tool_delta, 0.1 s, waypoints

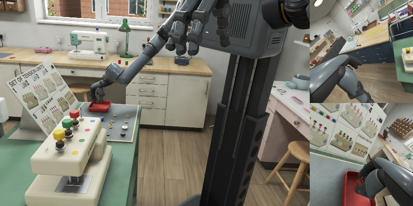R -291 531 1213, -3 100 2, -86 -3 51, 20, tips 17 27 123, 25 63 125, 6 63 125, -14 43 57. L 83 56 393, 0 100 0, 78 0 62, 96, tips 17 13 122, 29 -106 123, 6 -107 125, -18 -107 121. Camera 597, 2 40 92, 100 -6 0

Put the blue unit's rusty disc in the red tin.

R496498517500500498486t501509498i499493498m500497499r500500500 L499500500500500500500
